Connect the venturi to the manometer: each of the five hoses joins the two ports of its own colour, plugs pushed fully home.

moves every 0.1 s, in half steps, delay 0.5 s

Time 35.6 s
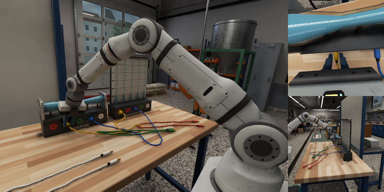C514 R408587410468593516574514566026e499485365

R606468524493548502500
R618470528493552502500
R625474531494554501500
R627480533496552502500
R628486534497548500500
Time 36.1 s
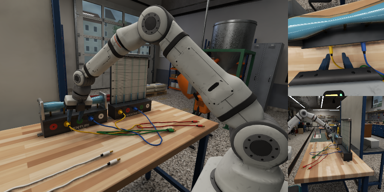C514 R418578411468593517577515562038e507476364

R628488534497546500500
R627490535498544499500
R627494535498544499500
R629496537500542497500
R630498535500542497500
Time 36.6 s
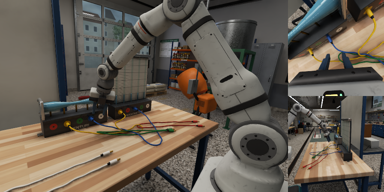C514 R447571418475593525595519523038e525462361

R627500535500542497500
R629502537500542497500
R629504537501542496500
R630506535501542496500
R630508535499542494500
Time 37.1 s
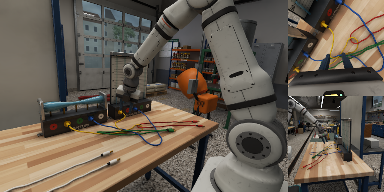C514 R479569427486594531597520485038e540454359

R630510535499544494500
R630512535498546493500
R628514534498546493500
R629516532498548493500
R628520531496550492500
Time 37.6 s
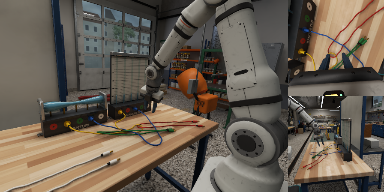C514 R512570436500594534585518451038e551451359

R628522531493554492500
R625526529491556493500
R614530523491556493500
R596530516489554494500
R571528512490546497500
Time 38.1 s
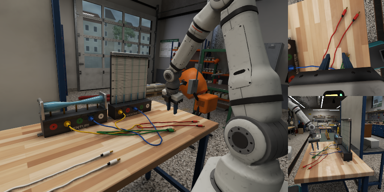C514 R544573444516594529560514421038e558452365

R551524506491536498500
R540524504494522498500
R533524503497512498500
R520518503
R509508502
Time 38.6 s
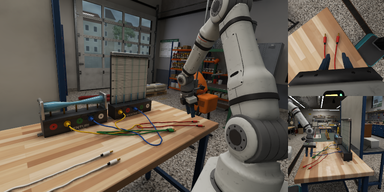C514 R572579449530595512522506403038e565458379

hold
hold
hold
R508526499
R517550498500502500500
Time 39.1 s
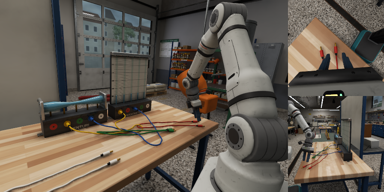C514 R584585451533594499498500400038e568463387

R518556499
R514542501500502500484
R508526499
R507516501
R503508500
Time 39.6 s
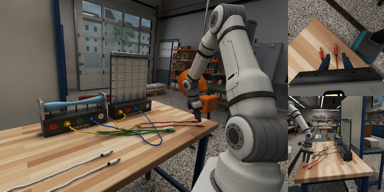C514 R585589451533594499498500400038e569464388

R503504500500500500477
hold
hold
R502504501
hold
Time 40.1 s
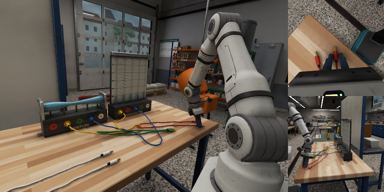C514 R588597451533594499497500400022e570468394

hold
R496472502502494501500
R488442503503484500500
R474424505507468501500
R461430505507452501500
R445438508508442503500
R431444507506440502500
R418450507505440504500
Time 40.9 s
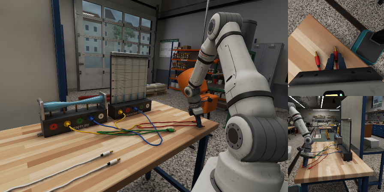C514 R588596451533595499498500400012e570467393

R410458508504438505500
R401464509504438505500
R393470508502438504500
R385476507502438501500
R381482509500438500500
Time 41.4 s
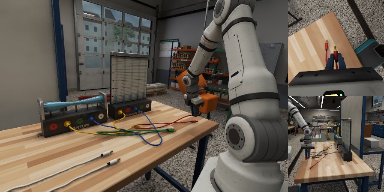C514 R577579453528594518538506408012e567457377

R380488511500438500500
R379496509500440500500
R379504509498440499500
R380508511500438497500
R383514513501438496500
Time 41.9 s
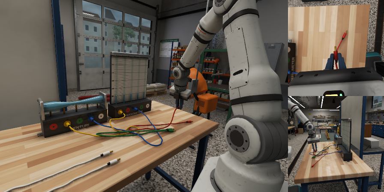C514 R551570454512594531580509441012e561453368

R389520512501438496500
R395528515502438494500
R404532516503438492500
R417536516505442491500
R429538516506446492500
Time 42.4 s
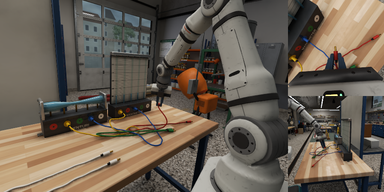C514 R520569457496594533599507490012e553456371

R448536515505454494500
R463532512504462495500
R473534512502476497500
R477536513502488497500
R484526511501496498500
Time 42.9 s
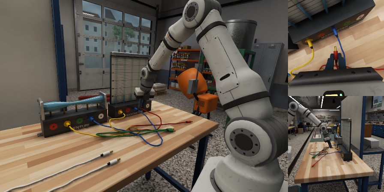C514 R495576460486595529590501543012e541464380

hold
hold
hold
hold
R491500511
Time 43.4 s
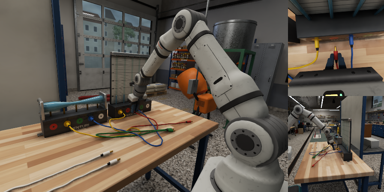C514 R484585464482594527575495566012e535471387

R481498521
R476500527
R479500524
R480498522
R479498524
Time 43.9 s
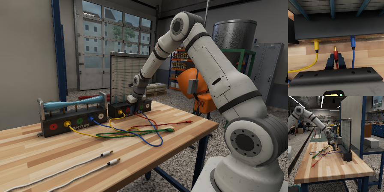C514 R484587464482594528574495567012e534472388

R474498530
R473498532
R471500531
R480498522
R489498511
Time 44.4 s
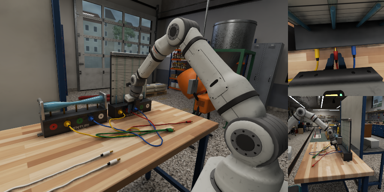C514 R479587470482595527574495567012e531477391

R500498500
R501498498
hold
hold
R500496500502498501514
